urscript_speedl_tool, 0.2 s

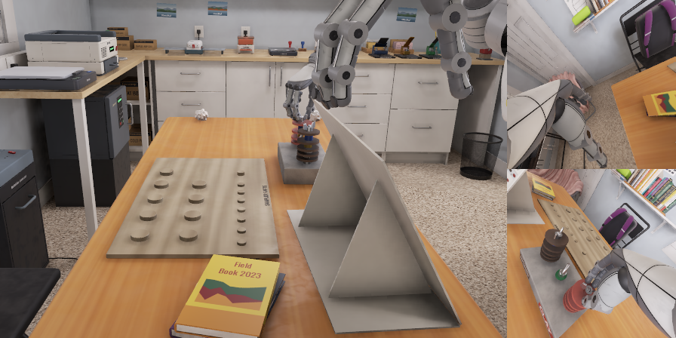R 147 313 1333, 0 100 0, -85 0 -53, 25, tips 15 30 135, 26 71 136, 7 71 136, -11 44 70. L 119 65 392, 0 100 0, 96 0 28, 104, tips 9 10 133, 25 -112 135, 6 -113 135, -11 -113 131. Base. Camera 453, 1 34 94, 100 -2 0

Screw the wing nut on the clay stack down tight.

speedl(in_tool([0.000, 0.000, 0.000, 0.00, 0.00, 0.00]), a=5) # right
rq_move(194) # right
set_thumb([0.000, 0.000, 0.000]) # right
set_index([0.000, -0.007, 0.000]) # right
set_middle([0.000, 0.000, 0.000]) # right
set_ring([0.000, 0.000, 0.000]) # right
speedl(in_tool([0.000, 0.000, 0.000, 0.00, 0.00, 0.00]), a=5) # left
rq_move(0) # left
set_thumb([0.000, 0.000, 0.000]) # left
set_index([0.000, 0.000, 0.000]) # left
set_middle([0.000, 0.000, 0.000]) # left
set_ring([0.000, 0.000, 0.000]) # left
set_base([0.000, 0.000, 0.00])
